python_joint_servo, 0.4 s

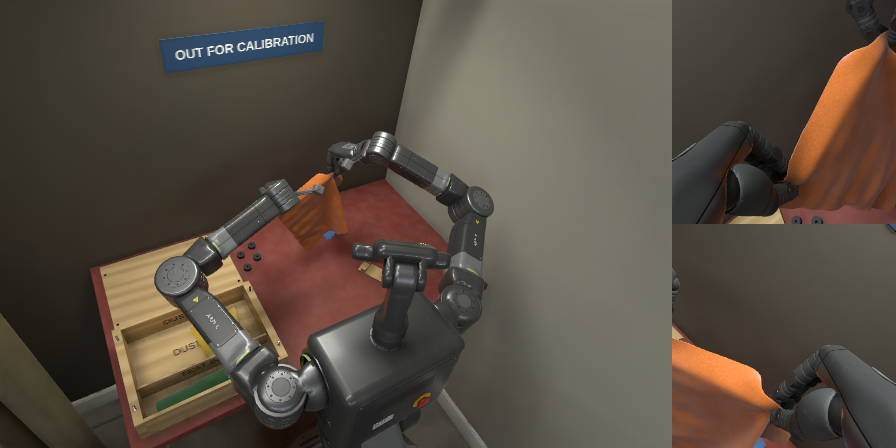R joints 103 49 -74 96 72 -72 34, 573 -207 1218, 24 6 -97, 94 25 24, 0, tips 14 39 125, 25 51 126, 7 53 126, -10 43 56, -22 41 51. L joints 98 20 -77 94 56 -77 66, 556 -27 1156, 18 -15 -97, -96 18 -21, 0, tips 16 -41 125, 25 -51 126, 5 -49 126, -10 -43 56, -22 -42 51. Torso joints 322. Base. Camera -318 369 2026, 59 -41 -69, -49 -87 9
right.servo_j([1.802, 0.848, -1.284, 1.668, 1.260, -1.251, 0.596])
right.gripper.move(0.000)
right.move_thumb(0.014, 0.039, 0.125)
right.move_index(0.025, 0.051, 0.126)
right.move_middle(0.007, 0.053, 0.126)
right.move_ring(-0.010, 0.043, 0.056)
right.move_little(-0.022, 0.041, 0.051)
left.servo_j([1.714, 0.344, -1.349, 1.634, 0.979, -1.343, 1.147])
left.gripper.move(0.000)
left.move_thumb(0.016, -0.041, 0.125)
left.move_index(0.025, -0.051, 0.126)
left.move_middle(0.005, -0.049, 0.126)
left.move_ring(-0.010, -0.043, 0.056)
left.move_little(-0.022, -0.042, 0.051)
torso.move(0.322)
base.move(0.000, 0.000, 0.000)

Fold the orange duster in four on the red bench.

right.servo_j([1.773, 0.818, -1.292, 1.615, 1.281, -1.237, 0.548])
right.move_thumb(0.016, 0.058, 0.119)
right.move_index(0.021, 0.042, 0.122)
right.move_middle(0.006, 0.045, 0.122)
right.move_little(-0.021, 0.041, 0.051)
left.servo_j([1.763, 0.308, -1.381, 1.535, 1.012, -1.372, 0.973])
left.move_thumb(0.016, -0.059, 0.119)
left.move_index(0.021, -0.043, 0.123)
left.move_middle(0.005, -0.040, 0.121)
left.move_ring(-0.011, -0.043, 0.056)
left.move_little(-0.021, -0.042, 0.051)
